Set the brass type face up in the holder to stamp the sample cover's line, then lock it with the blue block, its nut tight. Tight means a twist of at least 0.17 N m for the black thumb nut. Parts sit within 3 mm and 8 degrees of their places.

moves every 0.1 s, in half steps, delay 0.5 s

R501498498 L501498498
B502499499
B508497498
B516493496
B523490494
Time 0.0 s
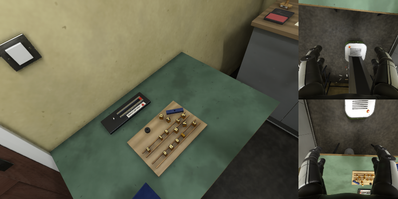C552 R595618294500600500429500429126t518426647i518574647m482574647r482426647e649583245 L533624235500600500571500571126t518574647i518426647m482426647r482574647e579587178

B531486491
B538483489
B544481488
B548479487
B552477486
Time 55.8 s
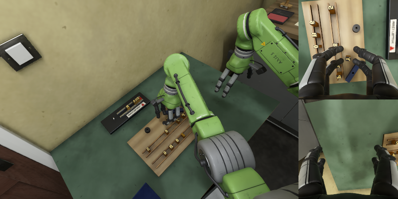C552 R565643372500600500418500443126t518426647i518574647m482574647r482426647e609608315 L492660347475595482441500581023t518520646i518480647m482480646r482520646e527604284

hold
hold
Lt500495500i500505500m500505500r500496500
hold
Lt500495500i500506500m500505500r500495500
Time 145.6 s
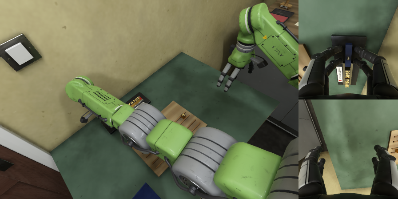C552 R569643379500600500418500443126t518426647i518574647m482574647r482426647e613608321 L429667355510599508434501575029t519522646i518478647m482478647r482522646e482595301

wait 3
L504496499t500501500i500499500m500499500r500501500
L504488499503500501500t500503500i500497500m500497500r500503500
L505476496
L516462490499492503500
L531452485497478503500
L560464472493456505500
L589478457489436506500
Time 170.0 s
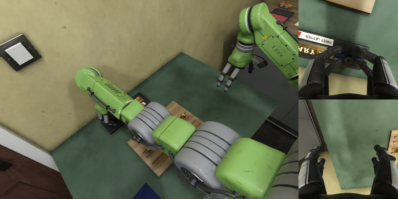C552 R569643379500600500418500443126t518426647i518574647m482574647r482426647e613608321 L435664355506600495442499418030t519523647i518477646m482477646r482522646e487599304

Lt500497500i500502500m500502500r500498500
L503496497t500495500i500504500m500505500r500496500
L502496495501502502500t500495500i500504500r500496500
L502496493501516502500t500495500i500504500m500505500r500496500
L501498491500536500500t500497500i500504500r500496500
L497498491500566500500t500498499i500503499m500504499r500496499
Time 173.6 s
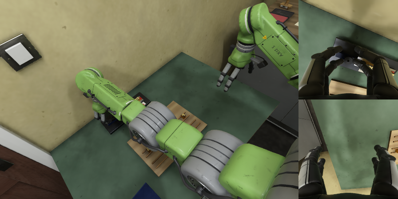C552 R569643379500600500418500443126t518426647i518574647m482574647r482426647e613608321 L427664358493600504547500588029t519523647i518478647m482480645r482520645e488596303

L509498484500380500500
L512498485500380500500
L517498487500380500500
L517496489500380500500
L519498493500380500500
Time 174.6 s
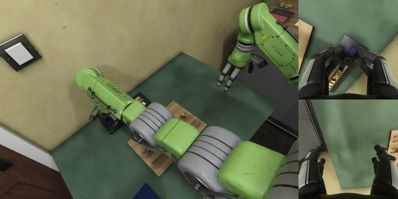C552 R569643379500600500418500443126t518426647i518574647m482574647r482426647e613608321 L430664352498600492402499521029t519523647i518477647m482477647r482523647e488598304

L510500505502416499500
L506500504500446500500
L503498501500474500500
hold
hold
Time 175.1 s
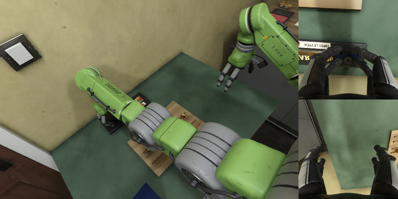C552 R569643379500600500418500443126t518426647i518574647m482574647r482426647e613608321 L434664354506600495434500425029t519523647i518477647m482477647r482523647e487599304

hold
L504498499t500495500i500505500m500505500r500495500
L503498501500502500500
L502498499500516500500t500495500i500505500m500505500r500495500
L501498496500536500500t500498499i500503499m500503499r500497499
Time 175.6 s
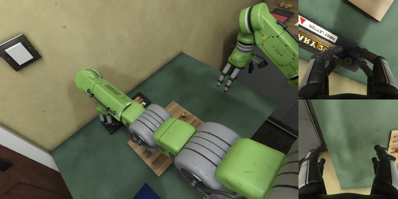C552 R569643379500600500418500443126t518426647i518574647m482574647r482426647e613608321 L435664355507600497464500407029t519523647i518477647m482477647r482523647e487600304

L497498491500568500500t500495498i500507497m500507497r500492497
L493498488500594500500t500493497i500511496m500512496r500487495
L490498489501612502500t500493497i500510496m500512495r500486495
L488496491501618502500
L487496494498620501500t500498500i500503499
L485496499498620501500i500501500m500512496
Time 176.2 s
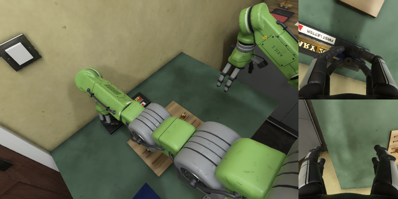C552 R569643379500600500418500443126t518426647i518574647m482574647r482426647e613608321 L435665355507600496448500415017t519517646i518483646m482482646r482519647e487599304

L486496503501622502500
L487496505501622502500t500501500m500512496r500488496
L488496509501620502500t500506503i500490505m500502501r500498501
L491498512500620500500t500506503
L496498512500620500500i500492503m500504500r500497500
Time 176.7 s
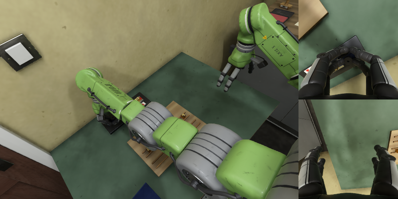C552 R569643379500600500418500443126t518426647i518574647m482574647r482426647e613608322 L431665352500600492400500501000t519509643i518494642m482483646r482518646e487598304

L498498513500620500500
L501500515500616500500m500505499r500496499
L503500514500608500500m500506498
L504500511503582501500r500495498
L504500505502554499500m500507498
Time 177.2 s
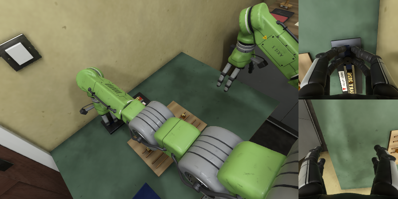C552 R569643379500600500418500443126t518426647i518574647m482574647r482426647e613608321 L427664355493600496455500589013t519515646i518486647m482481648r482518648e488597304

L503498503500526500500r500495498
Lm500508498r500494498
L502498499
Lm500509497
Lt500503500i500497500m500506497r500496498
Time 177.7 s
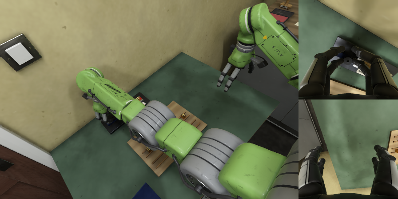C552 R569643379500600500418500443126t518426647i518574647m482574647r482426647e613608322 L427665358493600503538500592015t519515647i518484647m482482648r482517647e488596304

Lt500508500i500493500m500501497r500501498
L502496499t500507500m500500497r500502498
Lm500500498r500503499
L501494497500498500500m500499499r500503500
L502496495500484500500m500499500r500503501
L502496493500464500500
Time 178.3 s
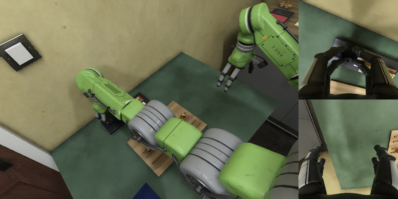C552 R569643379500600500418500443126t518426647i518574647m482574647r482426647e613608322 L427665359493600503549500587016t519516647i518484647m482482647r482518647e488596304

L500498489500434500500m500498502
L501496485501406502500m500498502
L504500482500388500500m500498501
L506500483500382500500
L507496485500380500500
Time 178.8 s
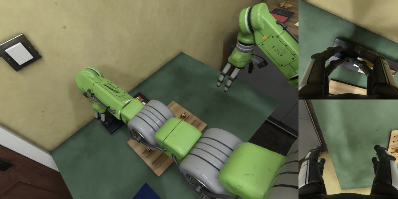C552 R569643379500600500418500443126t518426647i518574647m482574647r482426647e613608321 L427664359493600503545500589029t519523647i518477647m482480645r482521646e488596304

L512498485500380500500
L516498486500380500500
L517498489500380500500
L519498493500380500500
L518496498500380500500
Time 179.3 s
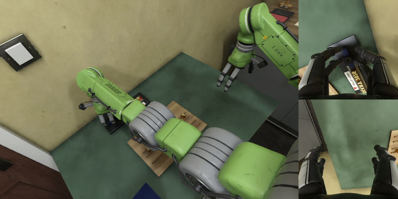C552 R569643379500600500418500443126t518426647i518574647m482574647r482426647e613608321 L427664355493600497463500593030t519523647i518477647m482477647r482522646e488597304

L520498501500380500500
L518498504499380498500
L517498506499384498500
L512498509500392500500
L511502507500418500500
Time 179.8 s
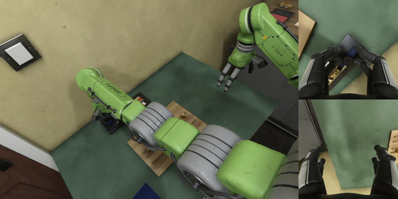C552 R569643379500600500418500443126t518426647i518574647m482574647r482426647e613608321 L430664353498600493402500521030t519523647i518477647m482477647r482522646e488598304

L506500504502446499500
L504498501502474499500
hold
hold
L501498497501500502500
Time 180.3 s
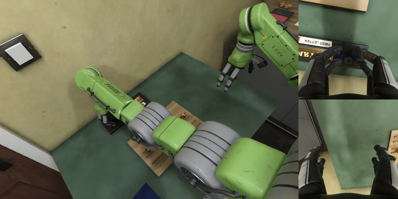C552 R569643379500600500418500443126t518426647i518574647m482574647r482426647e613608321 L435664354506600495442500419030t519523647i518477647m482477647r482522646e487599304

hold
hold
L504498499499500498500t500497500i500503500m500503500r500498500
L504498499499502498500t500495500i500505500m500505500r500496500
L501498496500516500500t500495500i500505500m500505500
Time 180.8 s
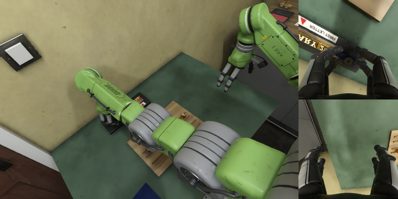C552 R569643379500600500418500443126t518426647i518574647m482574647r482426647e613608321 L435665355508600497464500407030t519523647i518477647m482477647r482522646e487600304

L500498494500536500500t500495500i500505500m500505500r500496500
L497498491500568500500t500498499i500502499m500502499r500498499
L494498489500594500500t500496498i500506497m500507497r500493497
L491498488501612502500t500494497i500510496m500511496r500488496
L488498490501618502500t500494498i500510497m500512496r500488496
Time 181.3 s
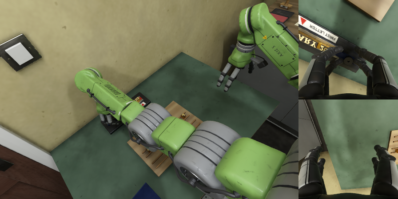C552 R569643379500600500418500443126t518426647i518574647m482574647r482426647e613608321 L435665355508600497464500407026t519521647i518479647m482478647r482521646e487599304

L487496494500620500500i500506498r500488496
L487496498500620500500
L486496503500620500500r500489496
L487496505501620502500t500501500i500499500m500510496
L488496509501620502500r500490496
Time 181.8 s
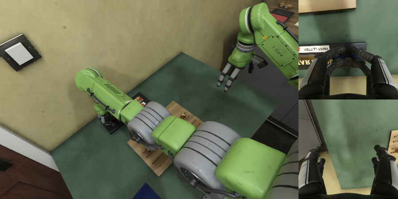C552 R569643379500600500418500443126t518426647i518574647m482574647r482426647e613608321 L433665353505600493414500449009t519513645i518488644m482483646r482518646e487598304

L491498512500620500500i500498501m500510496r500491497
L494496513500622500500i500500501m500511496r500490496
L497496514502620499500t500499500i500501500m500512496r500489497
L501496515502616499500r500489496
L505496513502608499500i500501499
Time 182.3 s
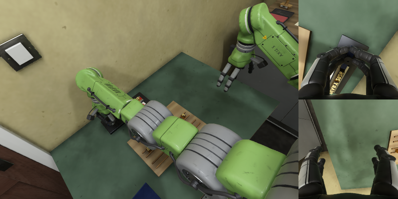C552 R569643379500600500418500443126t518426647i518574647m482574647r482426647e613608321 L429665353496600493415501552000t519510644i518494642m482483646r482518646e487597304

L506496511503582501500m500511496r500490496
L505496507503552501500t500501500i500499500r500491497
L503498503500526500500i500498501m500510496
Lt500501500
L502496499i500499500m500511496r500490497
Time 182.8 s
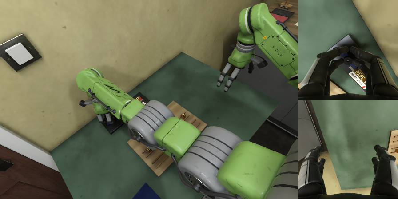C552 R569643379500600500418500443126t518426647i518574647m482574647r482426647e613608321 L427665357493600500507501600001t519510644i518493643m482482646r482517646e488596304

Lt500499500i500501499m500512496r500490496
hold
Lt500502500i500497501m500508497r500493497
Lt500509502i500490503m500501499r500500499
L502494499t500512503i500485504m500496500r500505501
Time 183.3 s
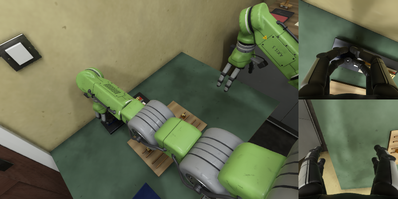C552 R569643379500600500418500443126t518426647i518574647m482574647r482426647e613608321 L427665359493600503549500587002t519511644i518492643m482482646r482517646e488596304

L501494497500498500500m500495500r500506501
L502496495500484500500t500505501m500496501
L501498491500464500500r500502500
L500498489500432500500m500499500
L501498485500406500500m500501500
L504500482500388500500
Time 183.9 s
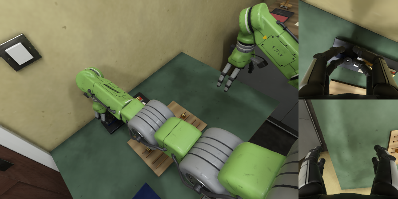C552 R569643379500600500418500443126t518426647i518574647m482574647r482426647e613608321 L427664359493600503548500588022t519520646i518482645m482479646r482520646e488596304

L506498483500382500500
L509498484498380501500
L512496485498380501500
L516498486500380500500
L517498489500380500500
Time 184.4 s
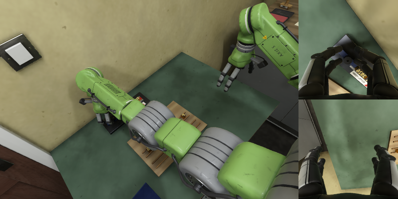C552 R569643379500600500418500443126t518426647i518574647m482574647r482426647e613608321 L427664357492600500495500600029t519523647i518478646m482477647r482523646e488597304

L519498493500380500500
L520498497498380501500
L519498499498380501500
L518496504500380500500
L515498507502384499500
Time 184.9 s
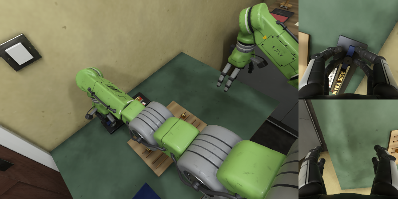C552 R569643379500600500418500443126t518426647i518574647m482574647r482426647e613608321 L429664353497600493409500542029t519523647i518478646m482477647r482523646e488598304

L514500508500392500500
L509500507500418500500
L506500504500446500500
L503498501500474500500
hold
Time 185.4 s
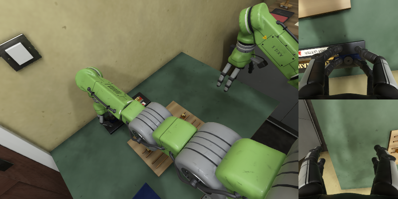C552 R569643379500600500418500443126t518426647i518574647m482574647r482426647e613608321 L434664353505600494421500439029t519523647i518478646m482477647r482523646e487599304

L504498499
hold
Lt500497500i500502500m500503500r500498500
L503498497502500499500t500495500i500504500m500505500r500496500
L503498497502502499500t500495500m500505500r500496500
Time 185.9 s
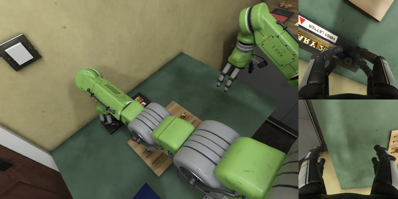C552 R569643379500600500418500443126t518426647i518574647m482574647r482426647e613608321 L435665355507600496464499407029t519523647i518478646m482477647r482523646e487599304

L501498496503516501500t500495500i500504500m500505500r500496500
L500498494501536502500t500499500i500500501m500501500r500499500
L497498491500566500500t500497499i500504499m500506498r500495499
L493498488500594500500t500495497i500509496m500511495r500490496
L490498489500612500500t500493497i500512495m500513495r500487495
L488498490499618503500i500508497
L487496494501620502500
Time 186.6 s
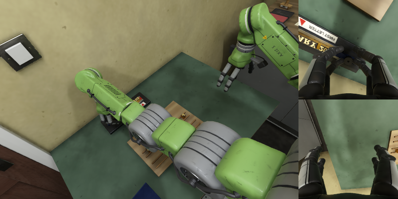C552 R569643379500600500418500443126t518426647i518574647m482574647r482426647e613608321 L435665355508600497462500407020t519518647i518481646m482482647r482520646e487600304

L486496497501620502500i500501500
L485498501501620502500
L487498505501620502500i500499500r500489496
L488496509501620502500t500501500m500511495
L491496512501620502500i500499501m500511496
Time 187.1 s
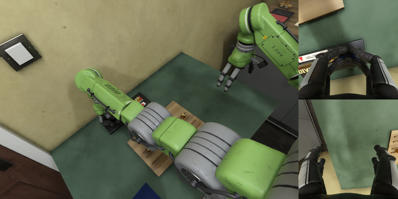C552 R569643379500600500418500443126t518426647i518574647m482574647r482426647e613608321 L433665353503600493405501468002t519510644i518492642m482483646r482518646e487599304

L495496515501620502500r500490497
L497496516501620502500t500499500i500501500m500512496r500489496
L501498515501616502500m500513495r500489496
L503498514500608500500r500489496
L506496511500582500500
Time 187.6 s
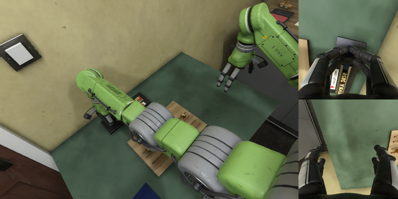C552 R569643379500600500418500443126t518426647i518574647m482574647r482426647e613608321 L428665353495600495428500570001t519509643i518493642m482483646r482518646e488598304

L505496507500554500500t500501500i500499500m500512496r500490496
L505498502502528499500
Lm500511496r500491497
Lm500512496r500490497
L502498499t500499500i500501500m500513495r500489496
